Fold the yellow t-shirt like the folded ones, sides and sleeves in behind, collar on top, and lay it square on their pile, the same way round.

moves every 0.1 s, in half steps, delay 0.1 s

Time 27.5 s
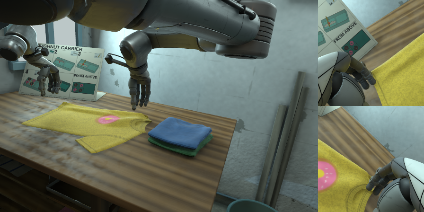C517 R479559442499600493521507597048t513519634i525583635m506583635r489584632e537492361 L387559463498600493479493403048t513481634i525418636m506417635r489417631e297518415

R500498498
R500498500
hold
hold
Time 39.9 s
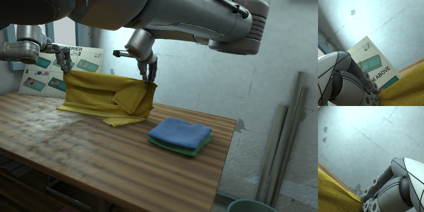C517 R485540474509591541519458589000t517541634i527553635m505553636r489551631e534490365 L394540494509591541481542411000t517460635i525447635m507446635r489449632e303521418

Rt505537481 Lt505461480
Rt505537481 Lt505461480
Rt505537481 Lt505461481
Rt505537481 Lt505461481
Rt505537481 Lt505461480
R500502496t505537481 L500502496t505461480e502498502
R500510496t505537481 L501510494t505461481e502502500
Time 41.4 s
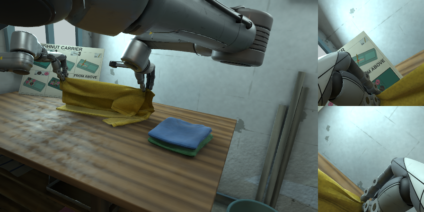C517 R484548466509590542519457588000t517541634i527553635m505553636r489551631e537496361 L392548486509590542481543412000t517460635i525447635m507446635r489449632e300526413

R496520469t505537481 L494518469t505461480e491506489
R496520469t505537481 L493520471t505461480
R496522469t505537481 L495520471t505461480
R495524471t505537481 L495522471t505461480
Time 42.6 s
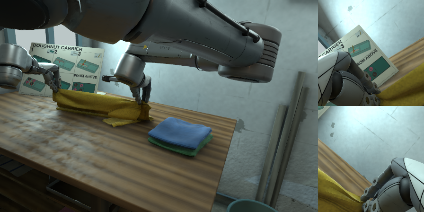C517 R481558454509591542519458589000t517541634i527553635m505553636r489551631e539502356 L390558474509591541481542411000t517460635i525447635m507446635r489449632e295531405

R500498498t505537481 Lt505461480
Rt505537481 L500498496t505461480
Rt505537481e497490506 Lt505461481
Rt505537481e494456519 Lt505461481
Rt505537481e488422533 Lt505461480
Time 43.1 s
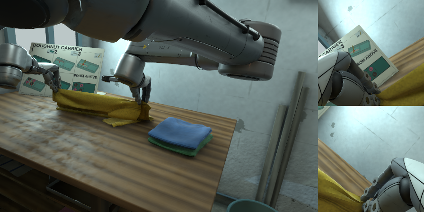C517 R481558454509590542519457588000t517541634i527553635m505553636r489551631e539498358 L390558474509591541481542411000t517460635i525447635m507446635r489449632e295531405

Rt505537481e481408538 Lt505461480
Rt505537481e473406541 Lt505461480
Rt505537481e463410542 Lt505461480
Rt505537481e457414539 Lt505461480
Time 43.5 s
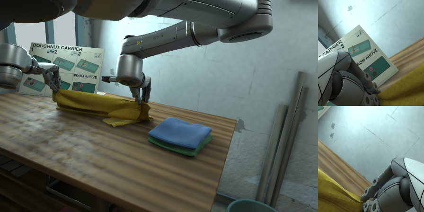C517 R481558454509590542519457588000t517541634i527553635m505553636r489551631e536483364 L390558474509591541481542411000t517460635i525447635m507446635r489449632e295531405

Rt505537481e447416540 Lt505461481
Rt505537481e441422539 Lt505461481
R500496498498502500500t505537481e433426538 Lt505461480
Rt505537481e423430539 Lt505461480
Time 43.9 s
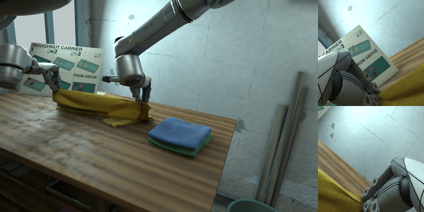C517 R481558454509590542519457588000t517541634i527553635m505553636r489551631e525465372 L390558474509591541481542411000t517460635i525447635m507446635r489449632e295531405

R500500496t505537481e430444532 L500500496t505461480
R501502494t505537481e459474519 L499504494t505461480
R501508488t505537481 L499512490502500500500t505461480
R500512484t505537481 L500520486t505461480
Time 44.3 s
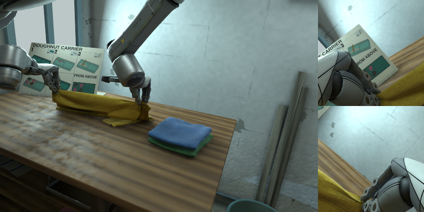C517 R481558453509591542519458588000t517541634i527553635m505553636r489551631e513453378 L389559473509591542481543412000t517460635i525447635m507446635r489449632e295532405

R498516482t505537481 L498524484504500498500t505461481
R496516481t505537481e491512509 L496524481t505461480
R483526476498498502500t505537481e446492528 L496522481t505461480
R479532473t505537481e344458560 L496520481502500500500t505461480
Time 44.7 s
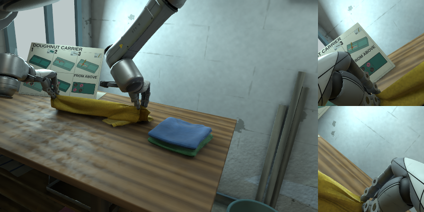C517 R480562450508591541519458589000t517541634i527553635m505553636r489551631e512455379 L389564470510590543481544412000t517460635i525447635m507446635r489449632e294535401

R498516480500502498500t505537481e265446565 L496520479504500500500t505461480
R508500485t505537481e298470538 L495520477t505461480
R504504480t505537481e395502516 L495516475t505461480
R503516476t505537481e463516510 L501512476502500500500t505461480
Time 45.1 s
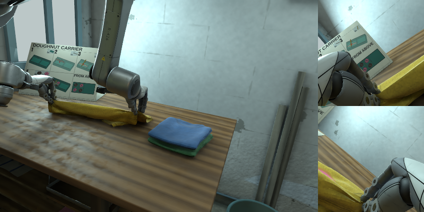C517 R478567445508591541519458589000t517541634i527553635m505553636r489551631e472448390 L387570465510589545481546413000t517460635i525447635m507446635r489449632e293539396

R501520476498502498500t505537481 L501514476t505461480
R495520475t505537481 L497514475t505461480
R491518475t505537481 L493514473500500498500t505461480e492504485
R493516473498500500500t505537481 L493512473t505461480e491502487
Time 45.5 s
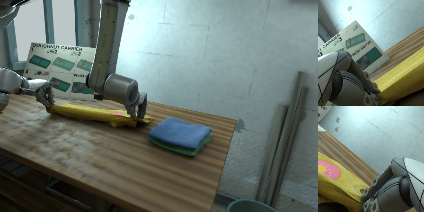C517 R478571440509591540520459589000t517541634i527553635m505553636r489551631e470451392 L387573460510588546482547414000t517460635i525447635m507446635r489449632e292541392

R497514475496500500500t505537481 L495510473t505461480
R498510482t505537481 L497508477t505461480
R500506486t505537481 L498504486t505461480
R501504492500500502500t505537481 Lt505461480
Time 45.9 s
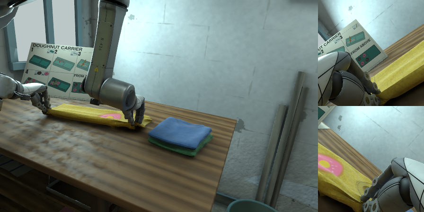C517 R477574436509592538519461590000t517541634i527553635m505553636r489551631e470453392 L386575456510588546482547414000t517460635i525447635m507446635r489449632e291542389

Rt505537481 Lt505461480
Rt505537481 Lt505461480
Rt505537481 L500498498t505461480
Rt505537481 Lt505461480
Rt505537481 Lt505461480
Rt505537481 Lt505461480
R502498498t505537481 Lt505461480
Rt505537481 Lt505461480
Rt505537481 Lt505461480
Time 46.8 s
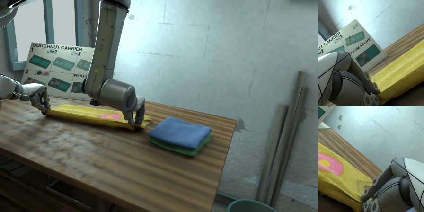C517 R477574436509592538520461590000t517541634i527553635m505553636r489551631e470453392 L386575456510588546482547414000t517460635i525447635m507446635r489449632e290542389

Rt505537481 Lt505461480
Rt505537481 Lt505461480
R501500494t505537481 L501500494t505461480
R501502492498500500500t505537481 L499502492t505461480
R499506490496500502500t505537481 L499504490t505461480
R499508488496500502500t505537481 L497506488t505461480
R500508486494500501500t505537481 L498508486t505461480
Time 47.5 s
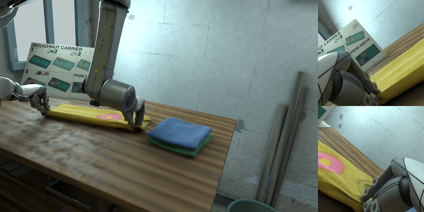C517 R477575435508593537520462590000t517541634i527553635m505553636r489551631e471454392 L386576455510588546482547414000t517460635i525447635m507446635r489449632e290542388

R500508486494500501500t505537481 L498508486t505461480
R499508488496500502500t505537481 L499506488t505461480
R499506492t505537481 L499504490t505461480
R501502494498500500500t505537481 Lt505461480
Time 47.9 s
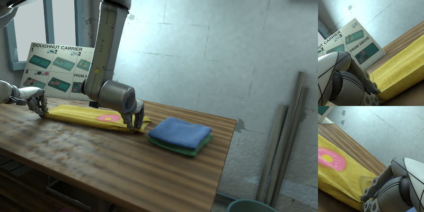C517 R477578432507594533520467592000t517541634i527553635m505553636r489551631e471454392 L385578452510588546482547414000t517460635i525447635m507446635r489449632e289544385

Rt505537481 Lt505461480
Rt505537481 Lt505461480
Rt505537481 Lt505461480
Rt505537481 Lt505461480
Rt505537481 Lt505461480
Rt504534484i493481491m501490494r500502501 Lt504465483i494519491m499508496r500498500
Rt501517493i497497498m501502498r500510501 L500496496t502482492i498505497m500498498r500491501
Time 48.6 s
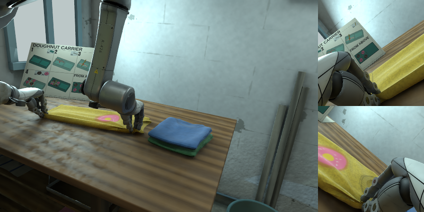C517 R477578432507594532520467592000t517541634i527553636m505553636r489551631e471454392 L385578452510588546482547414000t517460635i525447635m507446635r489449632e289544385

R500496496t499495499i499512500m501512500r500517501 L500494496t499504498i500487501m500484501r500483500
R500494496498500502500t498485500i500521501m499517500r500520500 L500494496t498514499i500480501m500480501r500480500
R502494496t497482500i499519500m499515499e521494496 L500494496500500502500t497518500i499480500m500484500
R502494496t498487501i499513500m500512500r500509499e529496495 L500494496t498513501i499487499m500492500r500491500
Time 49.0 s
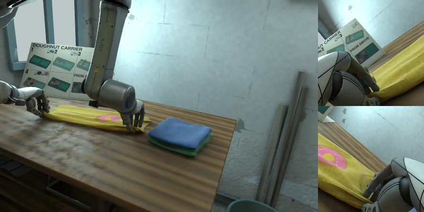C517 R477577431507595531521468593025t515530634i526572636m506569635r489572632e473453392 L385578451510589545481547413025t515469634i526429636m507427636r489428632e289543385

R500496496t499496500i499503499m500506500e525498497 L502494496498500500500t499504501i499496499
R498496496r500502500e523498497 L500494496
R500496496t500501500e516498498 L500494498
Rt500501500e510498499 L500496498
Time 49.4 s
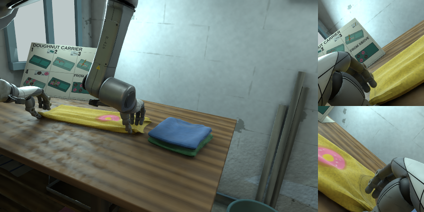C517 R477577431507595531521468593033t514526634i525575635m506575635r489575631e477453391 L385577451510589545481546413033t515474634i525425635m507425635r489424632e289543386

R500498498m500499500
hold
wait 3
R498498498
hold
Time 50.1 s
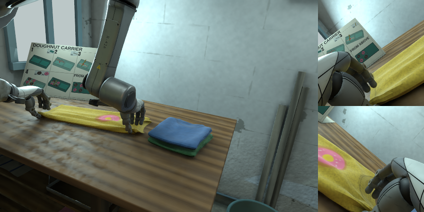C517 R476577431507595531521468593032t515527634i525575635m506574635r489576631e478453391 L385577451510589545481546413033t515474635i525425635m507425635r489424632e289543386

hold
hold
R497488490496500502500t499497500i500503500m500504500r500503500e519486492 L499486490498502502500t500502500i500498500m500498500r500498500
R494474481492502501500t499494500i500506500m500507500r500506500e534470484 L496472481494502503500t499505500i500495500m500495500r500495500
R494460483492506503500e535458480 L500460482490506503500t499506500i500494500m500494500r500494500e487466525
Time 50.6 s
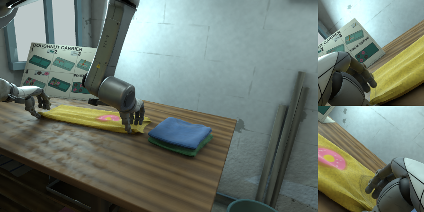C517 R476575430507596529521471593035t514525634i525576635m506576635r489577631e481449389 L384575450510590543480544413034t514474635i525424635m507424636r489423632e288541387

R493454487491510505500e531454476 L505454491488512503500e484450532
R491456495491512507500e527458477 L508454501488518503500e484442536
R486460502491516507500e523464479 L513458510486520500500e485438539
R483464504491516507500e518472482 L518462516486522500500
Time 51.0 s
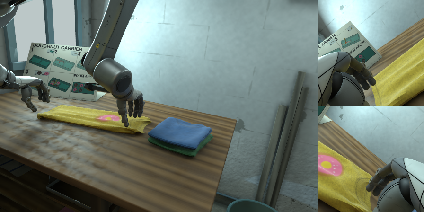C517 R474567428505597523528476593044t514521634i525581635m506581635r489581631e486442385 L385567448511593535472537411044t514479635i525419635m507419636r489418632e285533392

R481468506491516507500e514480486 L520466517488522503500
R483474506493516505500e503484490 L520472515490522501500
R483478504495516505500 L520476515492524501500
R483480504497518506500 L518478514492524501500
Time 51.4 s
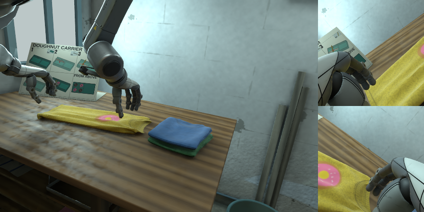C517 R470560429504599517541483590044t514521634i525581635m506581635r489582631e488437382 L390561452515596524457528414045t514480635i525419635m507419636r489418632e284520400

R483482506499518506500 L520480515494524501500
R483484504500518504500 L522482515494524501500
R485484504498518504500 L524484515494524501500
R485486506498516504500 L524484517494526501500
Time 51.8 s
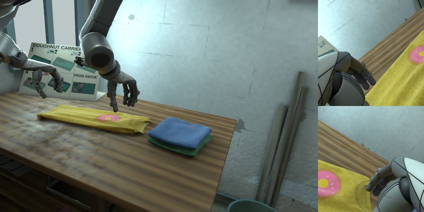C517 R466557430502599515554486583044t514521634i525581635m506581635r489582631e485434382 L394557455517597515441522422045t514480635i525419635m507419636r489418632e285510406

R483486506499516506500 L526486517494526501500
R481488506499518506500 L526486517494524501500
R481490506500518504500 L528488517494524501500
R481492506500518504500 L530490518494524499500
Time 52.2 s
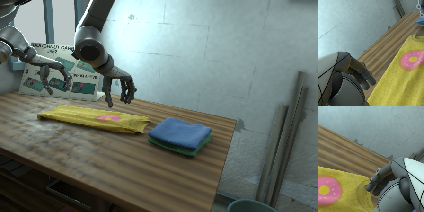C517 R462554432500599514565490575044t514521634i525581635m506581635r489582631e482433382 L400554459518598507427518434045t514480635i525419635m507419636r489418632e288502412

R483494506498516504500 L530492518494522499500
R485496504498512504500 L525494513496518502500
R490498503500510504500 L517494508498514502500
L510494503
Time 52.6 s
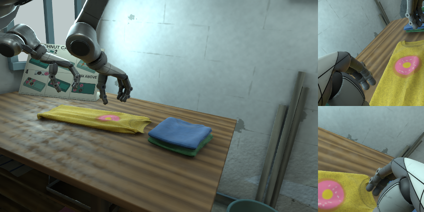C517 R457553434499599512574493566044t514521634i525581635m506581635r489582631e480435383 L406553463517598499416514447045t514480635i525419635m507419636r489418632e294496419

L504496498500502500500
hold
hold
R494498499502504500500t500498500i500501500m500501500r500501500 L508500503498504500500
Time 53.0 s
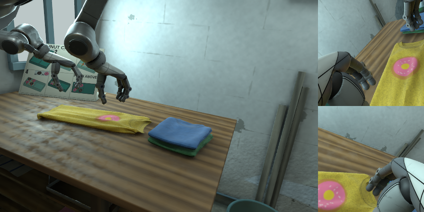C517 R457553434498599512575493565044t514521634i525581635m506581635r489582631e480435383 L407553463517598498415514449045t514480635i525419635m507419636r489418632e295496420

R488498503502510500500t499495500i500505500m500505500r500505500 L517500506498512502500t499504500i500496500m500496500r500497500
R481500504502516502500t499493500i500508500m500507500r500508500e476512511 L527498509498518502500t499507500i500493500m500493500r500493500
R477502505502518502500t499494500i500506500e472514513 L535498514498522502500
R473502507504520502500 L537500514496524503500i500496500
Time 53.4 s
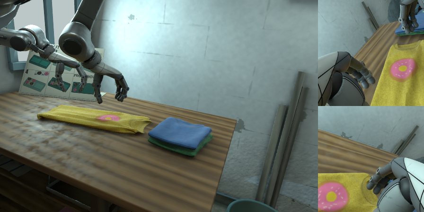C517 R454553436499599514581493558055t513515634i525587635m506587635r489587632e476436384 L411553465516599495410513458054t513484635i525414635m507414636r489413632e299495423

R473502507504520502500r500501500 L537502512496526503500
R473502507502520504500e492534515 L537502512498526502500
R475504505502520504500e504542517 L537500512498524502500
R477506505504520502500e494538515 L537502510496524503500e557504529
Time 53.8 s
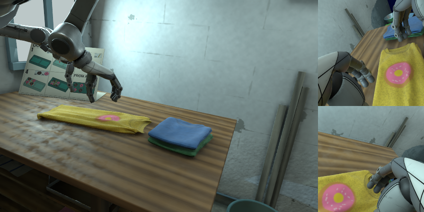C517 R447554438499599516590494543059t512513634i525588635m506588635r489589631e472442388 L420554469512599488403510478059t512486635i525412635m507412636r489411632e312494432

R477506505504520502500 L535504510496524503500
R475508505504520502500 L533506510498526504500
R475508505504520502500 L533506508498526504500
R477510505503522504500 L533508508496524503500
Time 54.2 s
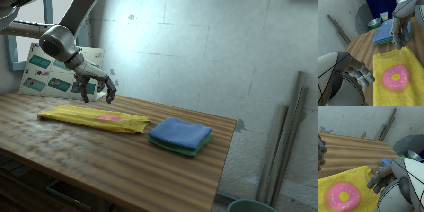C517 R441556440500598518596495528059t512513634i525588635m506588635r489589631e467448390 L427556471507598483400507498059t512486635i525412635m507412636r489411632e325496437

R477512505502522504500 L533510508496524502500
R477516505502520502500 L533514508498524502500
R477520505504522500500 L532520506500524504500
R477530503504522502500 L530530504500526504500
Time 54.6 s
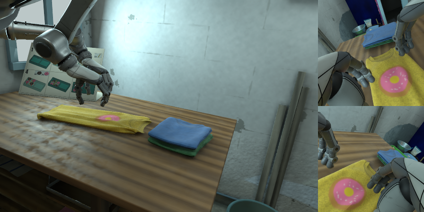C517 R437559441501598519599496513059t512513634i525588635m506588635r489589631e464453392 L434559473503598480401506514059t512486635i525412635m507412636r489411632e335500439

R479538504502522502500 L530536504500524504500
R486534502502518500500 L524532503500520504500
R490524503502512500500e493546507 L516524500502514502500
R494512499e503530504 L508510497
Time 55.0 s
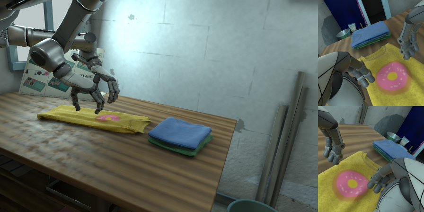C517 R433567443504598520600497498059t512513634i525588635m506588635r489589631e458463394 L439567475497598479405504531059t512486635i525412635m507412636r489411632e350504441

Re498512502 L502500498502502502500
R500498496502500500500
hold
hold
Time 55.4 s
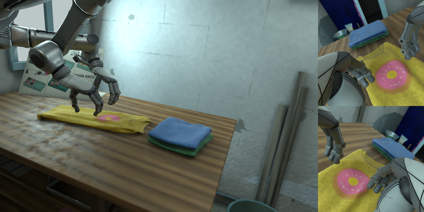C517 R432568443504598521600497496059t512513634i525588635m506588635r489589631e457466395 L439568475496598480406503533059t512486635i525412635m507412636r489411632e353505441

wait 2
R500500498500502500500 L500502496
R502506500e508522503 L501506494500498498500
R502512500500504500500e511536505 L501512494500496498500
R502516500498506500500e507540505 L501516494502496500500
